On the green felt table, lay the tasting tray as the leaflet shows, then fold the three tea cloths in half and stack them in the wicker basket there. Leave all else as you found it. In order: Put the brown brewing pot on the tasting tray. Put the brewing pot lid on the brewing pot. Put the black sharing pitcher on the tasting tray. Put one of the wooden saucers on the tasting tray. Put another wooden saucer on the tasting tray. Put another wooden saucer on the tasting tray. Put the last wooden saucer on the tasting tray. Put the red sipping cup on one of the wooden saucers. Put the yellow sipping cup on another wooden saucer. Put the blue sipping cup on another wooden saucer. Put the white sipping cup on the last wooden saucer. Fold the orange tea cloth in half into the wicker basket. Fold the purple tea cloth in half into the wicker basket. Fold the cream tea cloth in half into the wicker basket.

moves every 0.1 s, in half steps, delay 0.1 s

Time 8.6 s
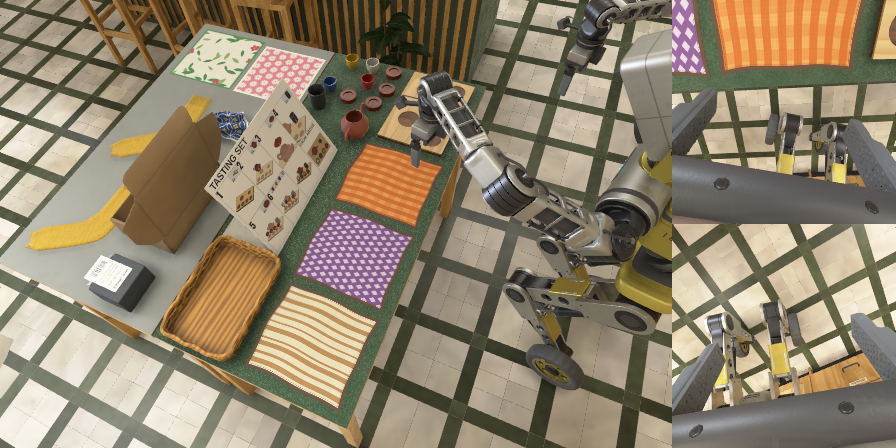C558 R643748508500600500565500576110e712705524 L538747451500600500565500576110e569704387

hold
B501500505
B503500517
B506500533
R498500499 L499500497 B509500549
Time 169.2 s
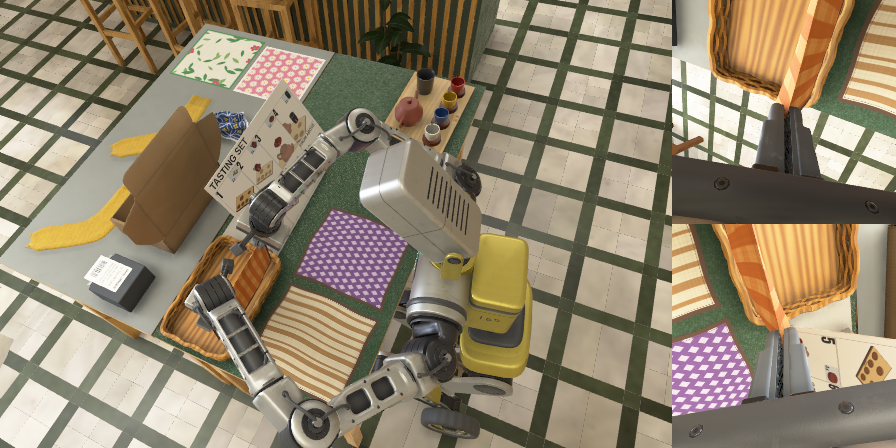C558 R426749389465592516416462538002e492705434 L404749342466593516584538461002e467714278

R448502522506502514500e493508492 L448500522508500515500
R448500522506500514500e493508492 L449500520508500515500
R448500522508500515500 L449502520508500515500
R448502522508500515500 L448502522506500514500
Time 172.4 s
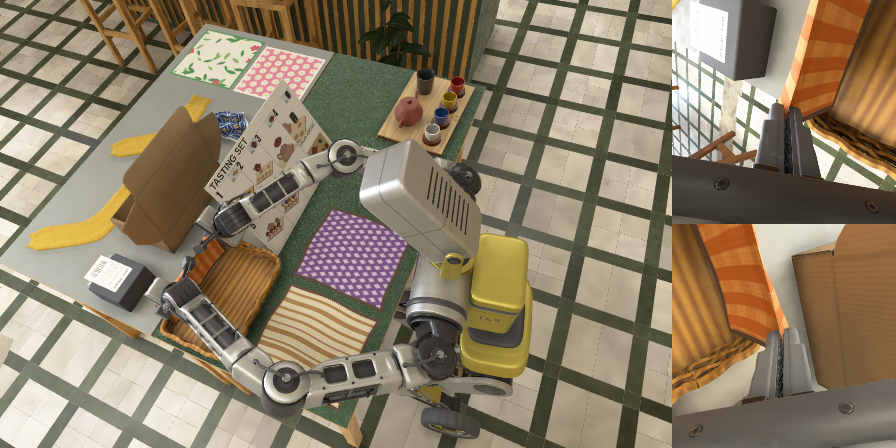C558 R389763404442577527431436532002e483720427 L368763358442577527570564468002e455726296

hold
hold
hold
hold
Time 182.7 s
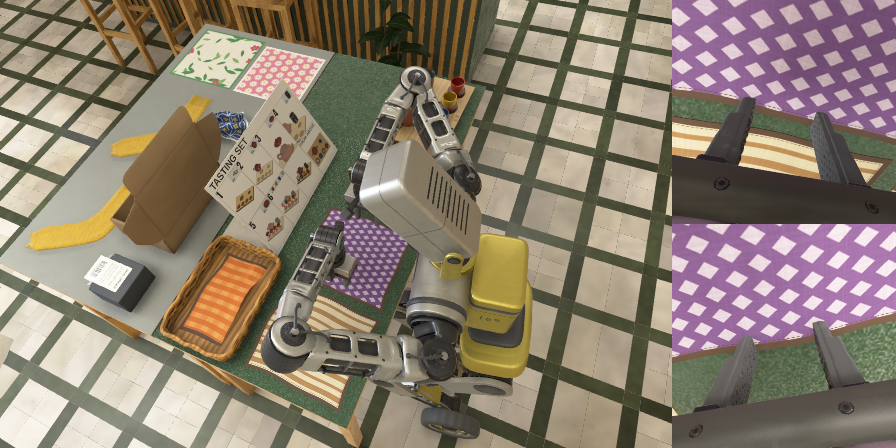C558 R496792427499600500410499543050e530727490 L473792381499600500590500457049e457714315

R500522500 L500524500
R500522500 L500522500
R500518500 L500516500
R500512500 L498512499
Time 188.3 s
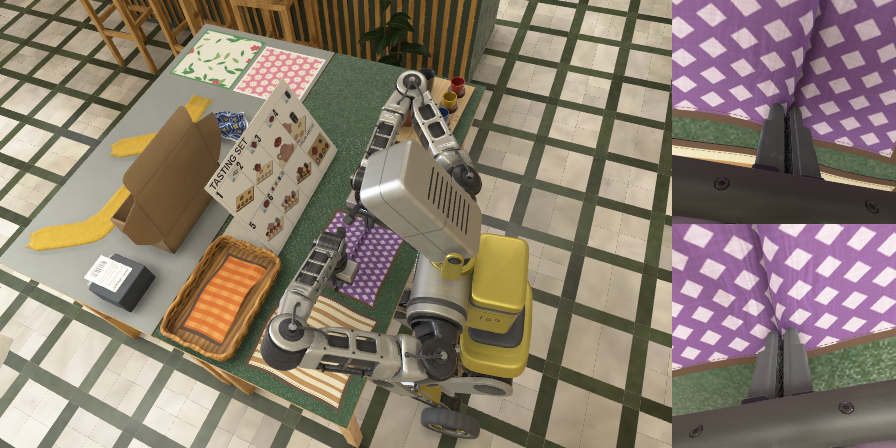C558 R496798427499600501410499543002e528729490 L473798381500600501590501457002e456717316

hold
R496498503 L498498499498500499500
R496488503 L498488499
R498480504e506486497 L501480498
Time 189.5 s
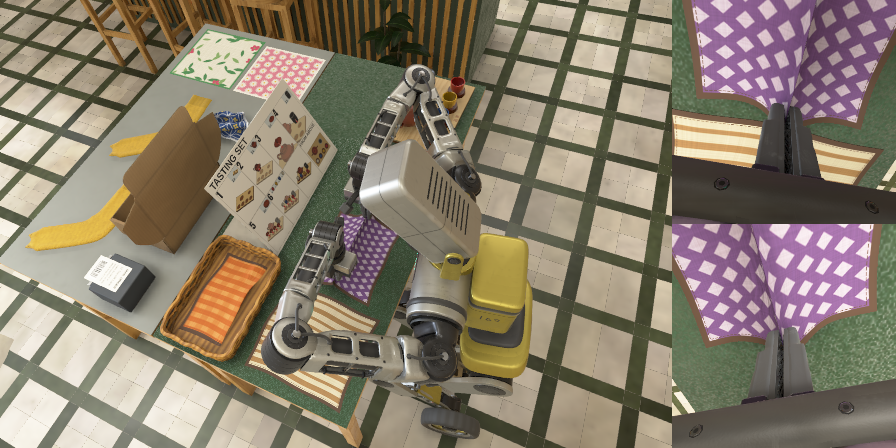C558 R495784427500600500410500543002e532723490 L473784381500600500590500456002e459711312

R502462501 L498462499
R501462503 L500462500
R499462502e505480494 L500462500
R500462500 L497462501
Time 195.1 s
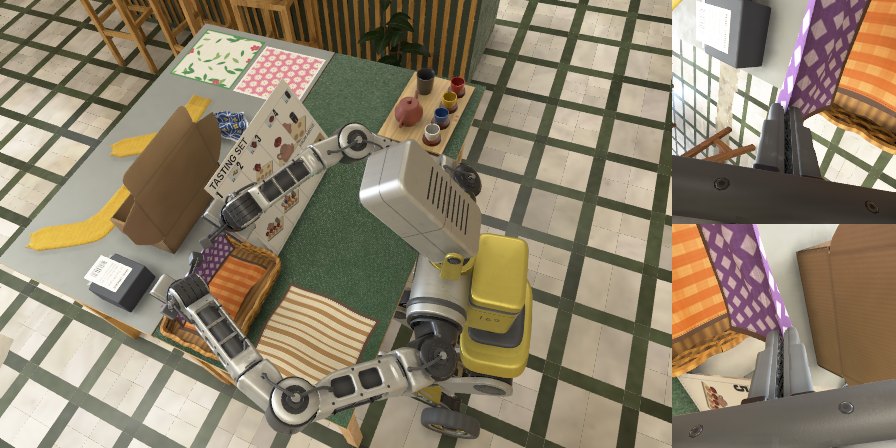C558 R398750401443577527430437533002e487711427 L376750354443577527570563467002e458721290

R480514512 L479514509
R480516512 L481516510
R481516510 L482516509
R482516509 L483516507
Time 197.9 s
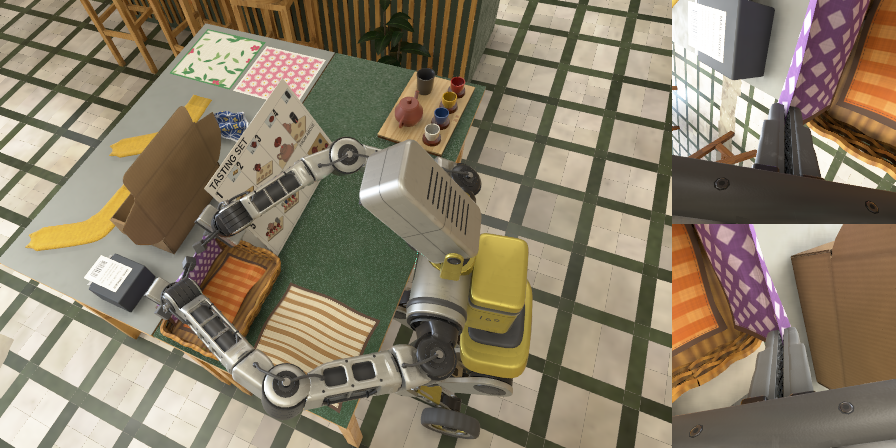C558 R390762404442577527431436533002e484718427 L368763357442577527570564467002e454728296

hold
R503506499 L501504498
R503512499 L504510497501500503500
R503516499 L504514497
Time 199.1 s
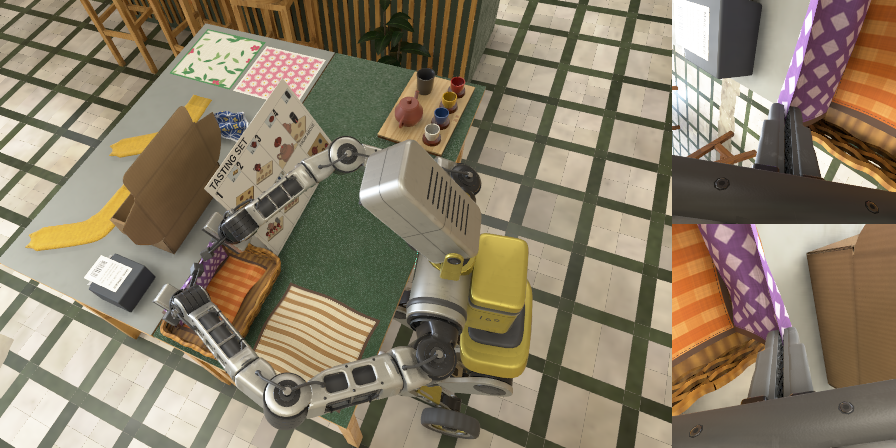C558 R393769403443577527430437533002e483719429 L371769356442577527570564467002e455729292

R510514494 L509512496
R512516495499500497500 L513516493499500497500
R514516494 L515516492497500496500
R517518493497500496500 L515518492497500496500
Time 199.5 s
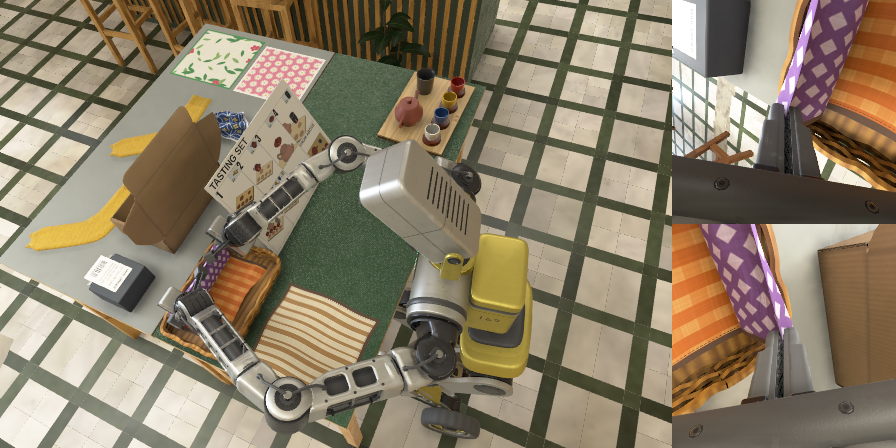C558 R395772401444579526429438533002e484719430 L373772355444578526571562467002e456729289

R517518493498500495500 L515518492497500496500
R515518492498500495500 L515520492498500495500
R516518491498500495500 L516520491498500495500
R516518491 L516518491497500496500
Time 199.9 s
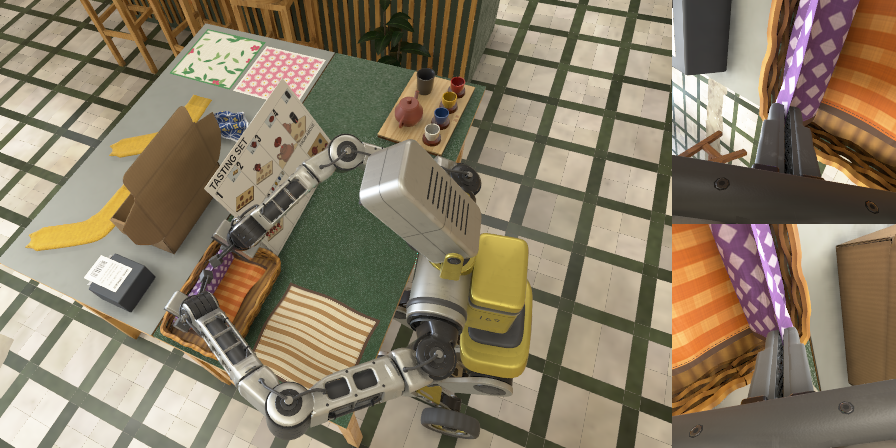C558 R399776400447581525427441534002e483720431 L377776353446580525573559466002e456731287

R517518493497500496500 L515518492497500496500
R517518493497500496500 L515518492497500496500
R515518492498500495500e501496498 L517520493498500495500
R515518492 L516518491
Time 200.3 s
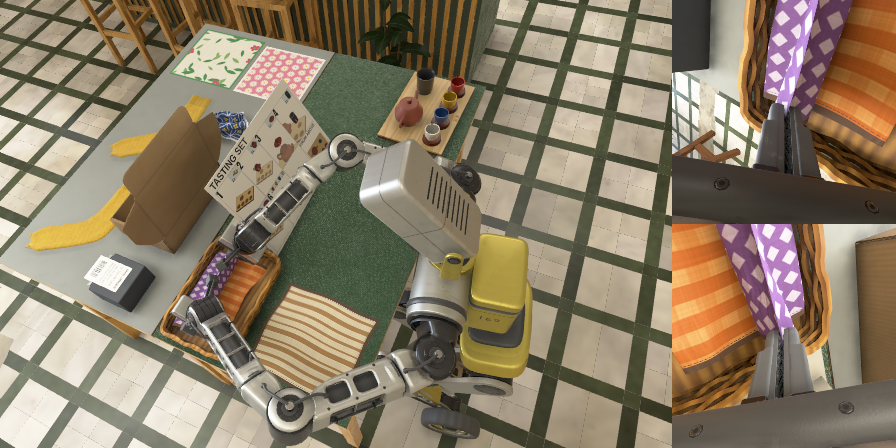C558 R402780398449583524425444535002e483720431 L380780351449582524575557465002e457731285

R517518493497500496500 L516518491497500496500
R517520493498500495500 L515518492497500496500
R517518493498502495500 L515518492498500495500
R516518491498500495500 L516520491498498495500
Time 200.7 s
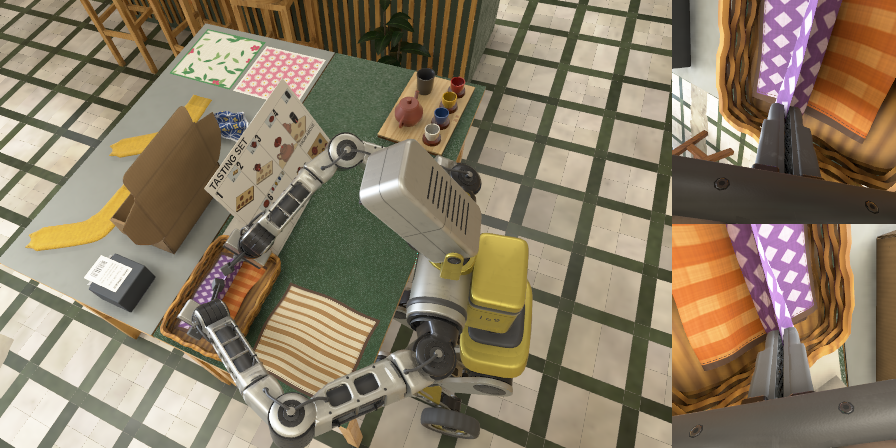C558 R406784396452585523423447536002e483720432 L384784350451584523576554464002e458732283

R515518492497500496500 L517520493497500496500
R516520495497500496500 L515518492497500496500
R517520493498500495500 L515518492498500495500
R517518493498500495500 L515518492498500495500
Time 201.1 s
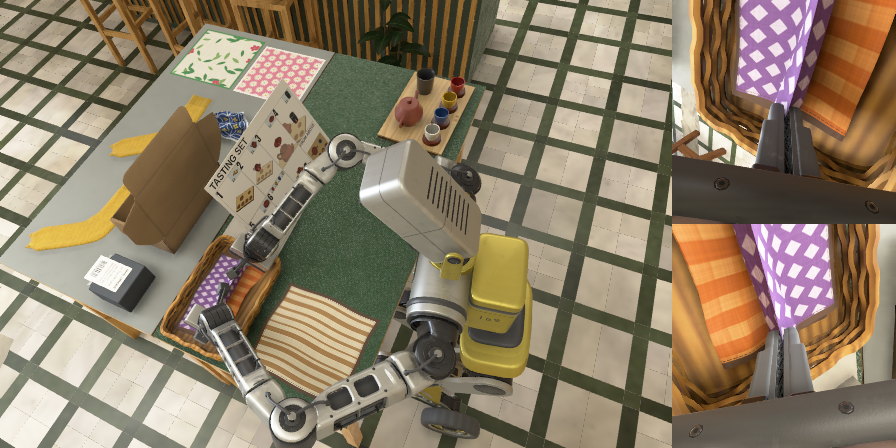C558 R409788395455586521422450537002e483721433 L387788348454586522578551464002e458733281

R516518491498500495500 L516520491497500496500
R515518492 L516518491497500496500e503498495
R515518492497500496500 L515518492497500496500
R514514494497500496500 L514512494497500496500
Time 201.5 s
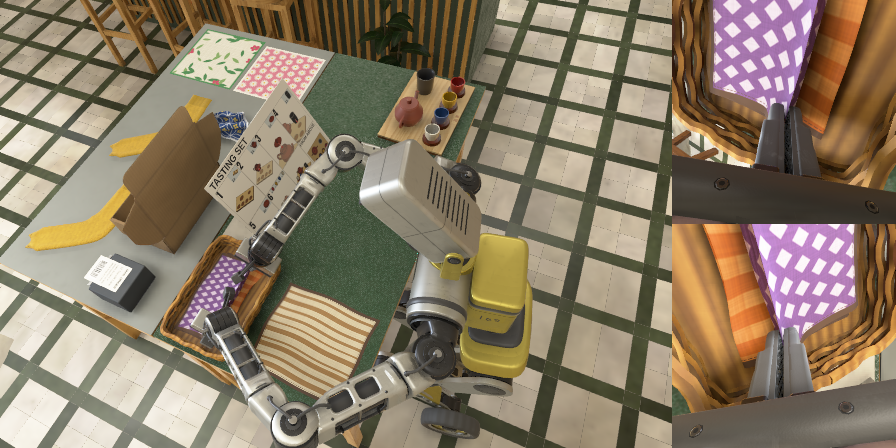C558 R413792393457588520420453537002e483722433 L391792346457588520580548463002e459734279

R514510494 L513510493
R513508493499500497500 L513508493499500497500
R511506497 L512508495499500497500
R508504497
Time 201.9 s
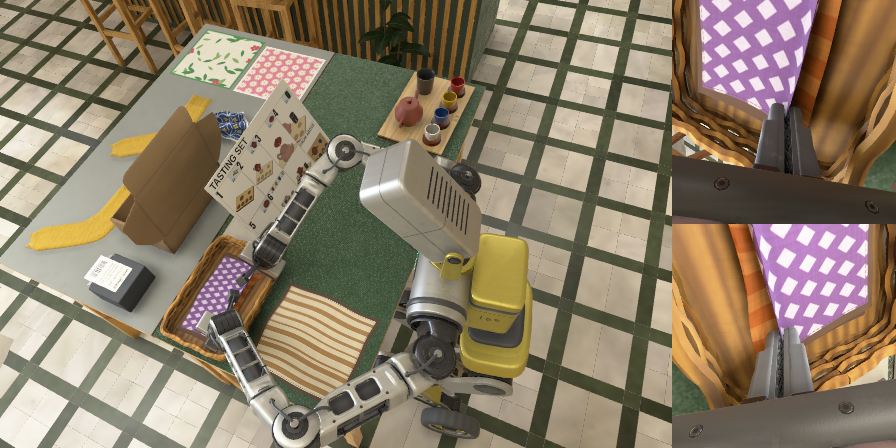C558 R415794392459589519419454538002e483722433 L393794345458589520580546463002e460734278

hold
hold
R500498500501500498512 L500500500500500500512
hold
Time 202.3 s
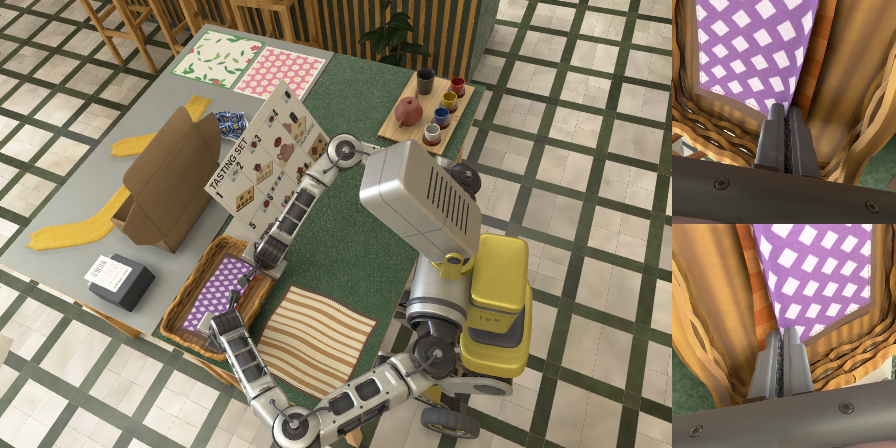C558 R416794392459589520419455538015e483722433 L394794345458589519580546462005e460734278

R498498499 L501498498499500497500
R498498499 L503496499
R501492498 L503490499
R505484498 L505484498
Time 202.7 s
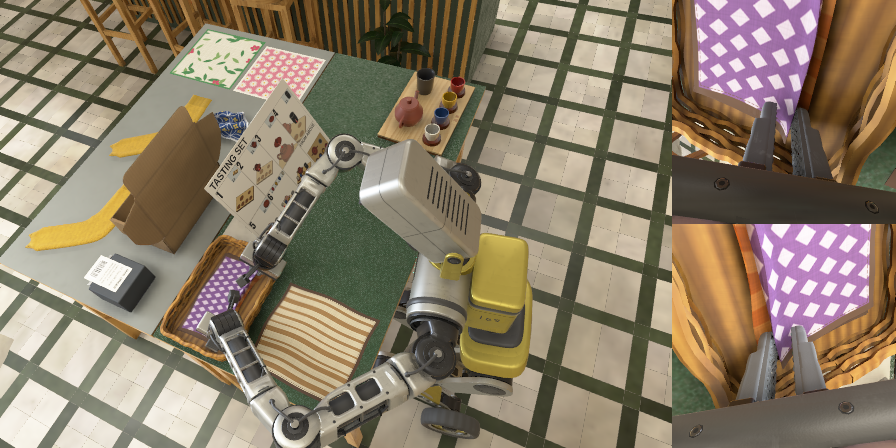C558 R416793392459589520419455537014e483722433 L394793345459589519581545462014e460734278

R506480497 L505480498
R506480497e507484499 L505480498
R505482498e507484499 L506480497
R505480498498500499503e506486501 L506480497500500500503
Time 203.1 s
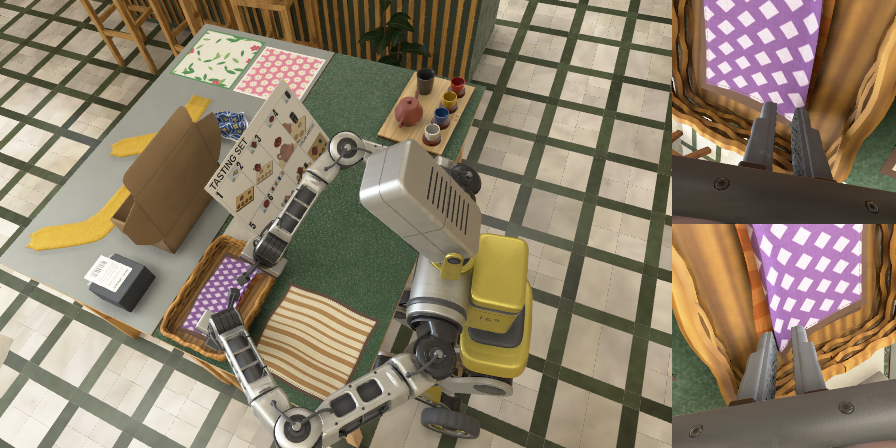C558 R417789391459589520419455537014e484719433 L395789344459589519581545462014e461733277

R509474496 L508474497
R510468494499500497504 L509468496499500497500
R509464496499500497500 L510464494
R509464496 L510466494497500496500e505480498
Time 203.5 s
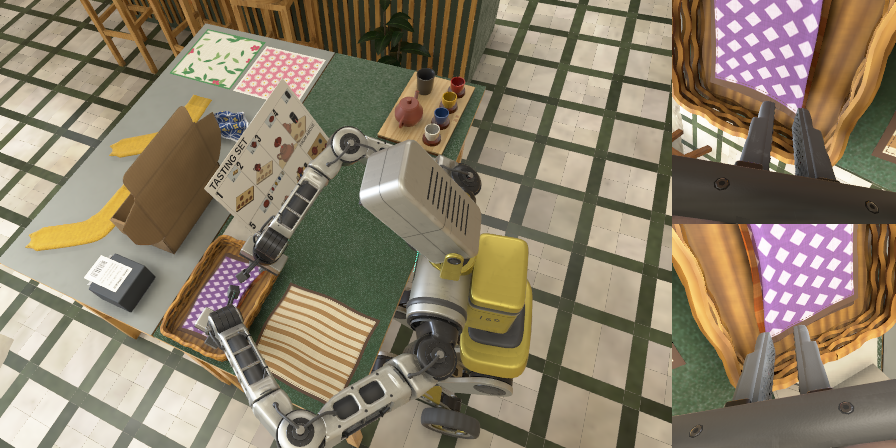C558 R419782390460590519418456538018e486716434 L397782343460590519581544462017e462730275

R511466497499500497500 L511466497e507476499
R512468495499500497500 L511468497499500497503e504484500
R506480497 L506480497499500497500
hold
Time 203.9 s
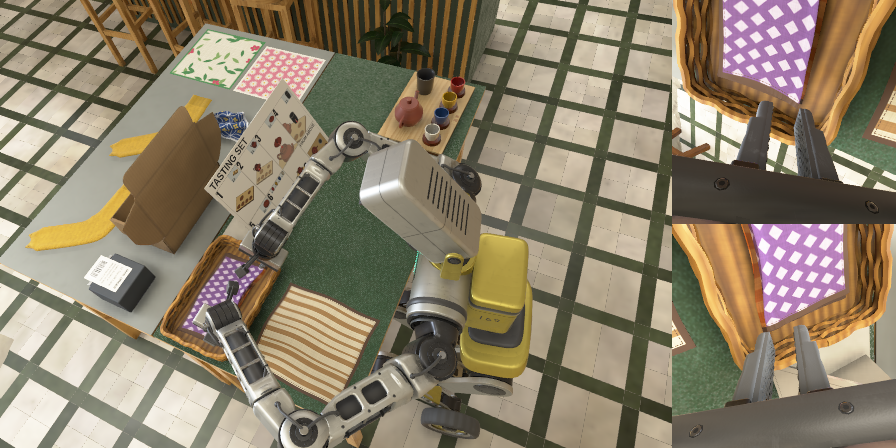C558 R421776389462591518418458538018e487713434 L399776342462591518582542462020e464727275

hold
hold
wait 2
R525498486496500491506 L524498488497500494504
R552496473492502485512 L550496474494500486509
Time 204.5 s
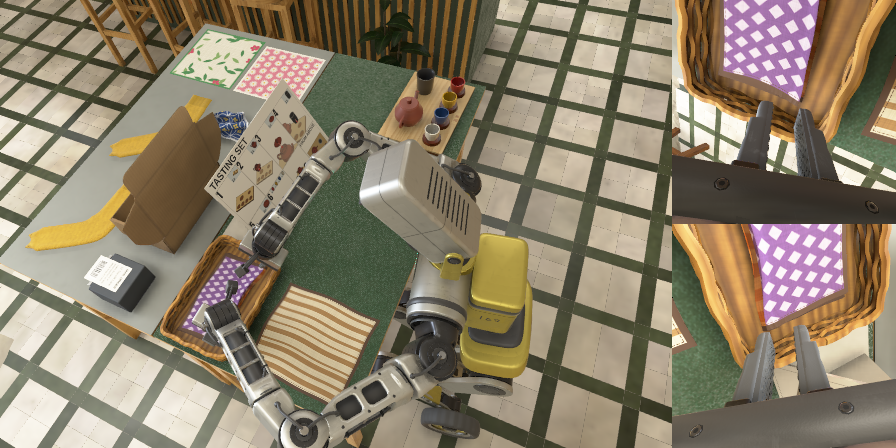C558 R424776387466593516416462539031e487713434 L402776341465592516584539461030e464727274

R564492468492502485500 L561494469493500483500
R561494469492502485504e508488502 L561494471491502482505
R561494469491500482500e506488501 L561494471491502482500
R561496469491500482504 L561496469492500485504
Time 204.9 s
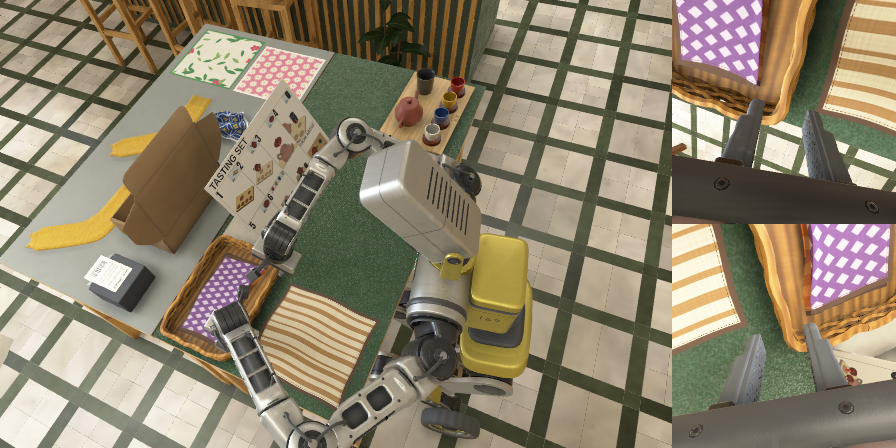C558 R436775381475596512413473541034e488711435 L414775335476596512587527459034e468726269

R561504471492500485500 L559506470492500485500
R558516472494500486504 L556516471492500485504
R556520471494500486500 L555520473494500486500e522502475
R554520470494500486504 L555520473495500488504
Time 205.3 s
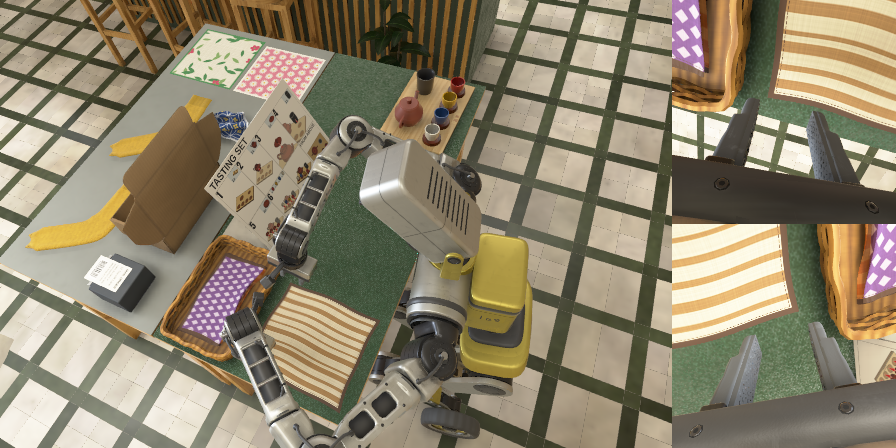C558 R448777375486599507411484543042e488711435 L426777329486599507589516458042e472727264

R556518471493500487500e497502496 L555518473493500487500
R555520473493500487504e498502495 L556518471494500486503
R555518473493500487500 L556518471494500486500
R553520472493500487500 L552522473493500487500
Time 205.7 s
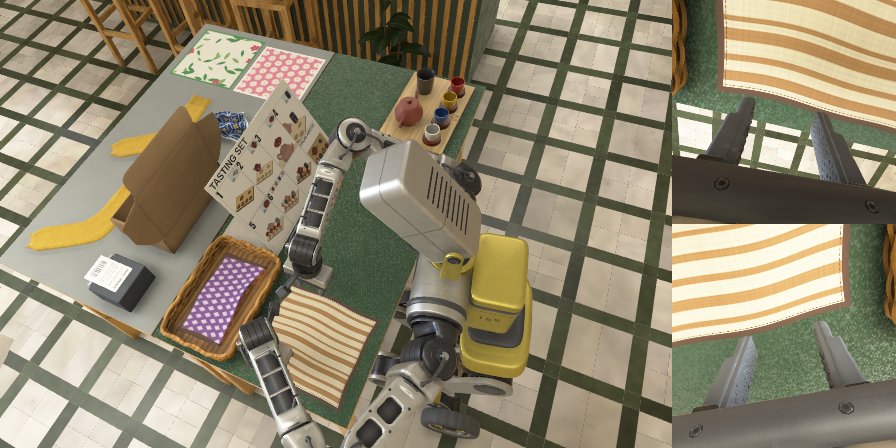C558 R460781369495600502410495543050e487712435 L438781323495600503590506457049e477730259

R538528479496500491500 L539528482496500491500
R523538490 L523536490498500495500
R514542494499500497500 L515542492
R513538493499500497500 L513540493498500499500
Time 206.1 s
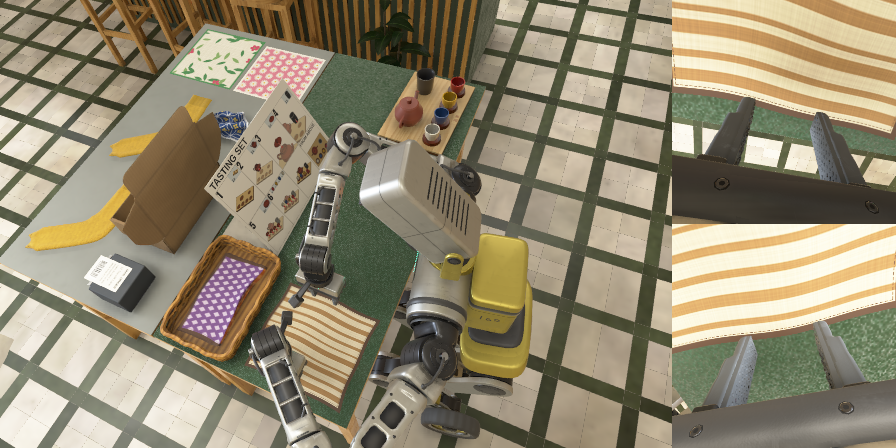C558 R467788366500600500410500543050e486716434 L444788320499600501590501457049e479733256

R509532496e495508493 L509532496
R503526499 L503528499
R500524500 L500524500
R500524500 L498522499
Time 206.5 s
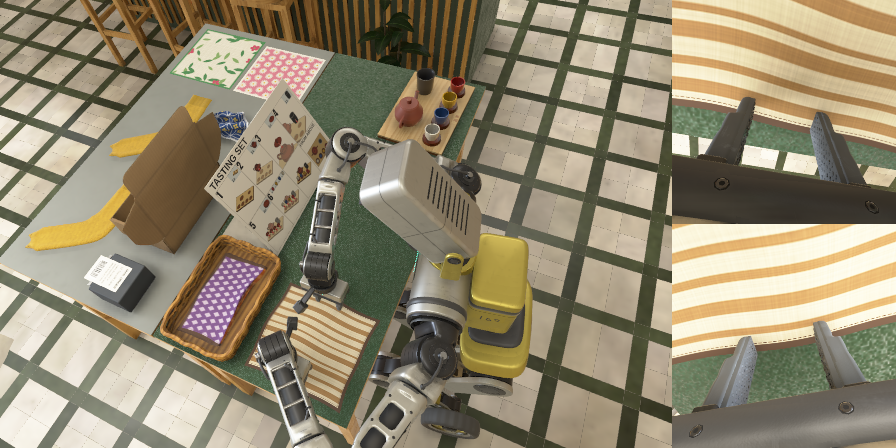C558 R468794365501600500410500543050e484718432 L446795319500600500590500457049e479735256

R500518500 L500516500
R500510500 L500512500
R498508499 L500510500
R500508500 L500508500
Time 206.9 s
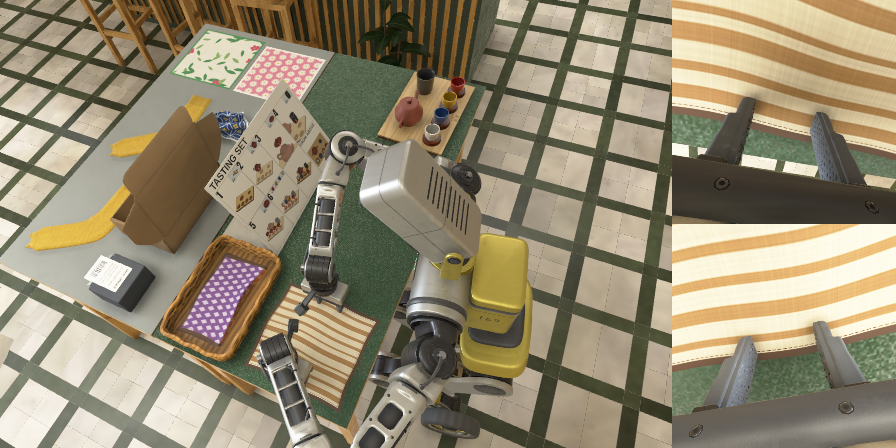C558 R468797365501600500410501543050e484719432 L446798319500600500590500457049e479736256

R500510500 L500508500
R500508500 L500508500
R500506500
hold
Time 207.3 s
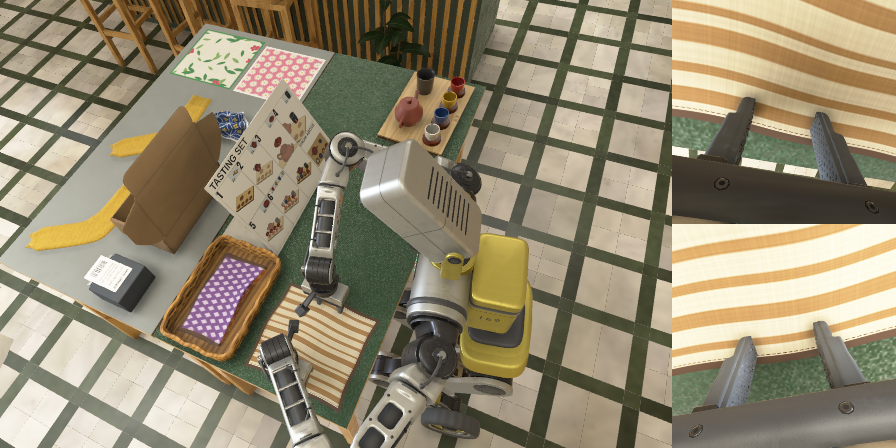C558 R468798365500600500410500543050e483720432 L446798319499600500590500457049e479736256

hold
R500504500500500500494 L500506500501500498495
hold
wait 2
R500504500498500499495 L500506500500500500495
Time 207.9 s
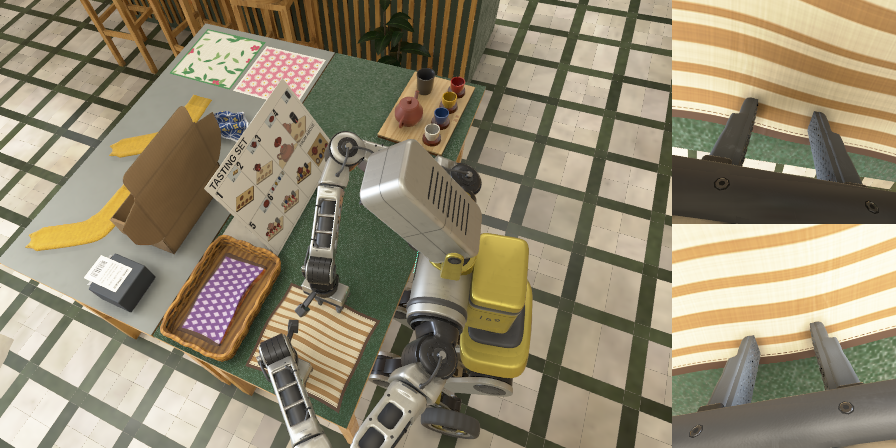C558 R468798365500600500410500543045e483720432 L446798319500600500590500457045e479736256

hold
hold
hold
R500504500501500498494 L500506500500500500494
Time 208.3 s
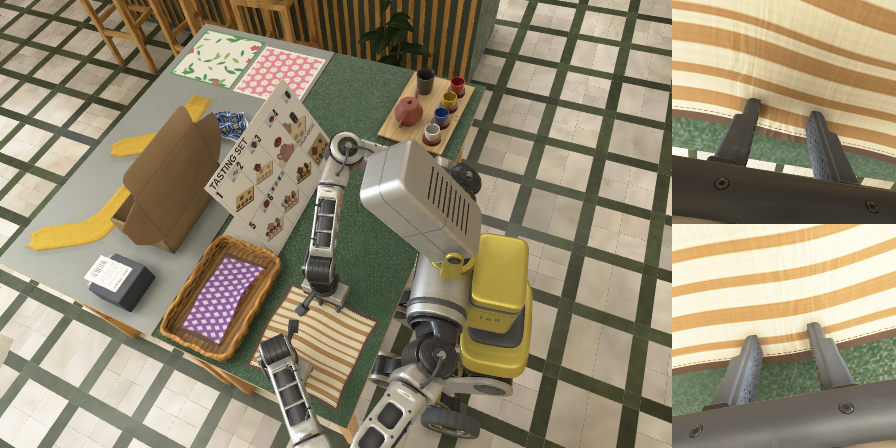C558 R468798365500600499410500543040e483720432 L446798319500600500590500457041e479736256

hold
hold
hold
R500504500500500500495 L500506500501500498494
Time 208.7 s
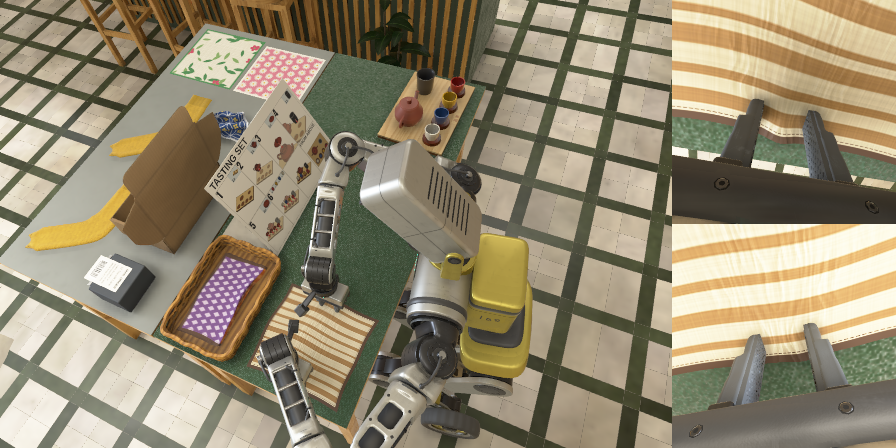C558 R468798365500600500410500543035e483720432 L446798319500600500590500457036e479736256

hold
hold
L500508500500500500500
R500504500500500500494 L500508500500500500494
hold
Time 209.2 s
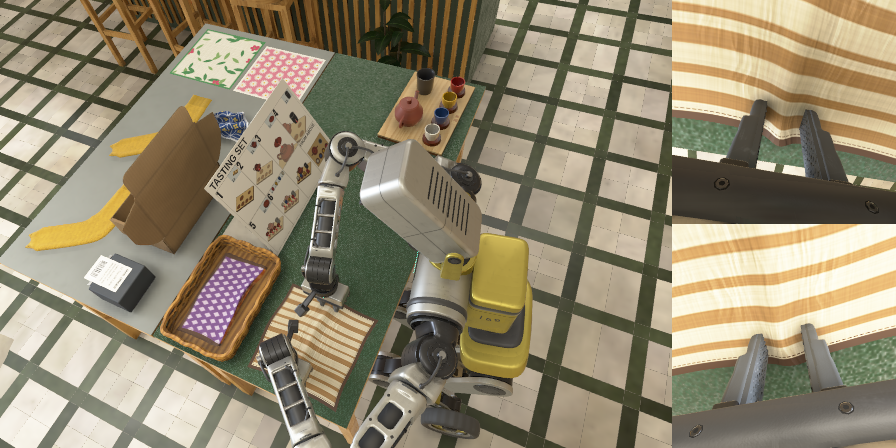C558 R468798365500600500410500544025e483720432 L446798319500600500590500457025e479736256

hold
hold
R500504500501500498495 L500506500500500500495
hold
hold
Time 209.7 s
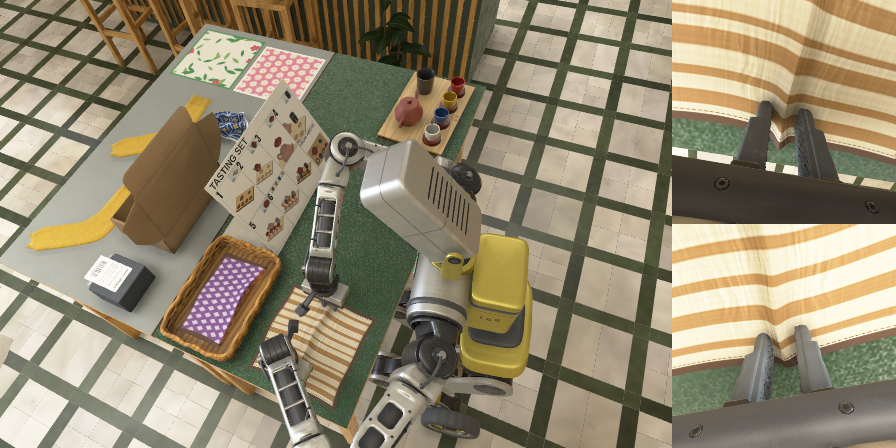C558 R468798365500600500410500544020e483720432 L446798319500600500590500457021e479736256

hold
R500504500500500500495 L500508500501500498494
hold
R500504500500500500497
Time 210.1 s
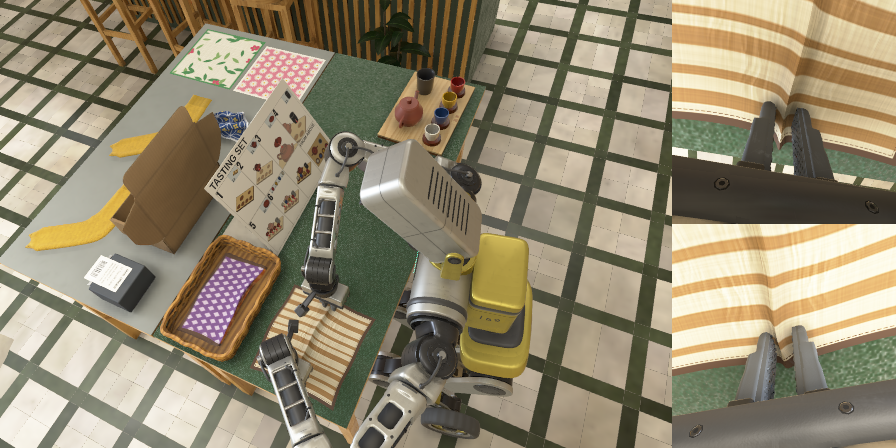C558 R468798365500600500410500544016e483720432 L446798319500600500590500457016e479736256

hold
R500504500498500499497 L500506500500500500494
hold
hold
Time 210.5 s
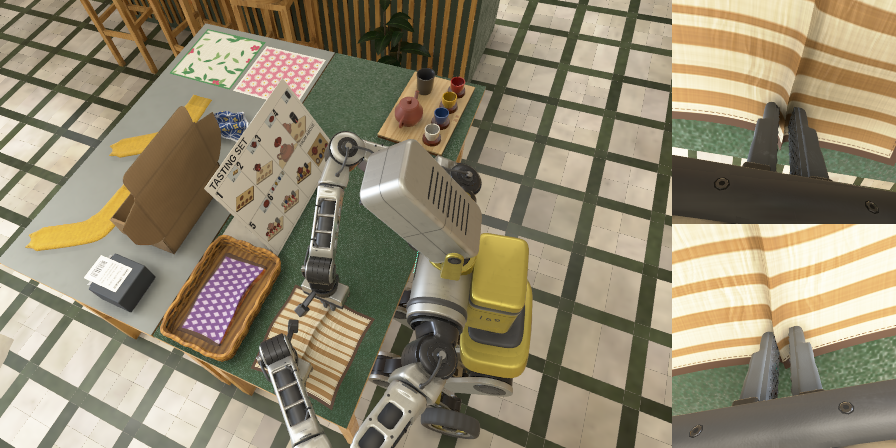C558 R468798365500600499410500544011e483720432 L445798319500600500590500457010e479736256

hold
R500504500501498498497 L501508498500500500497
R500504500501498498497
R500504500500500500497
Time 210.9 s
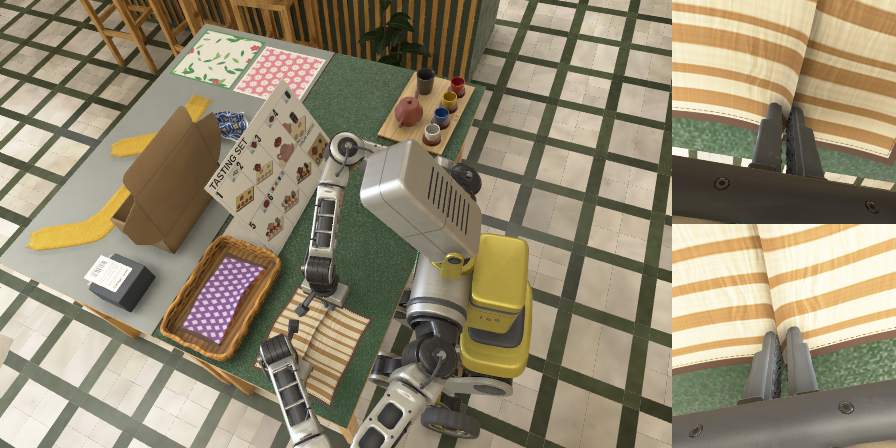C558 R468798365501600500410501543007e483720432 L446798319499600500590501457006e479737255

hold
R499504502500500500497 L500506500499500497497
hold
L500506500500500500500
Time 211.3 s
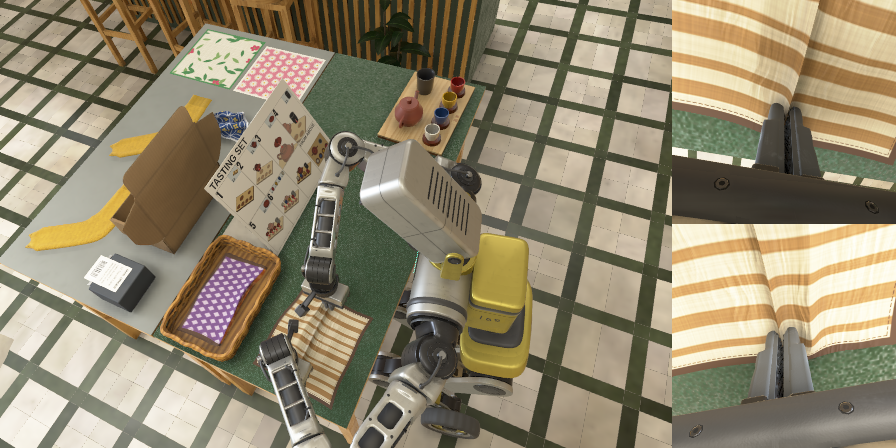C558 R468798365500600499410500543002e483720432 L446798319500600500590500457002e479736256

hold
L501506498500500500497
hold
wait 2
R501496503 L499498497
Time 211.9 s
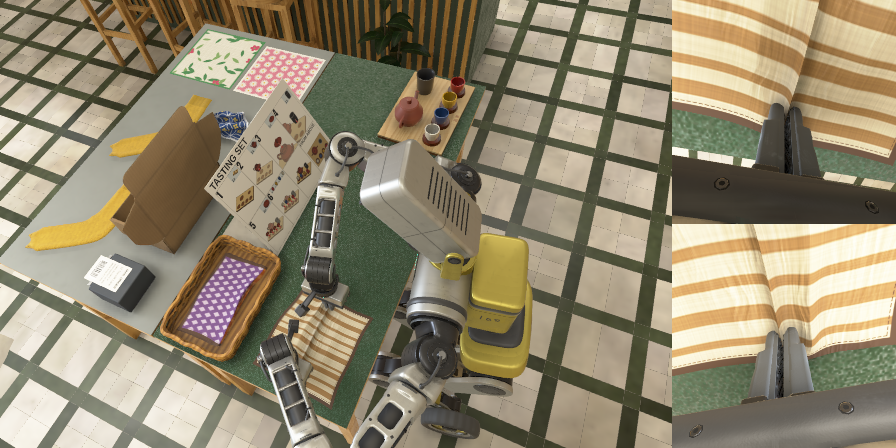C558 R468798365500600499410501543002e483720432 L446798319499600500590501457002e479737256

R500486504503502499500 L499488497
R500478504 L499480497501500498500
R501476503 L499476497
R499470502502500501500 L497470496498502499500e502484501
